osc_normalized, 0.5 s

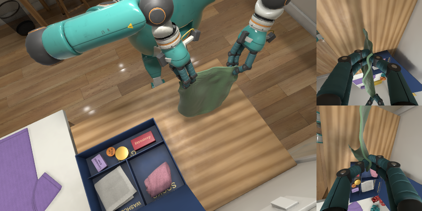R 458 -87 339, 30 18 -94, 90 27 34, 0, tips 0 -9 147, 12 5 147, -12 7 148. L 450 101 272, 26 -37 -89, 96 -3 29, 0, tips 0 7 147, 12 -6 147, -12 -6 148. Base. Camera 719 -216 852, -39 5 -92, 34 94 -9

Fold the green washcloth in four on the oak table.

[-0.041, -0.012, -0.178, -0.033, -0.014, -0.249, 1.00, 0.000, 0.000, 0.000, 0.000, 0.000, 0.000, 0.000, 0.000, 0.000, -0.002, 0.053, 0.026, 0.186, -0.090, 0.095, 1.00, 0.000, 0.000, 0.000, 0.000, 0.000, 0.000, 0.000, 0.000, 0.000, 0.000, 0.000, 0.000]
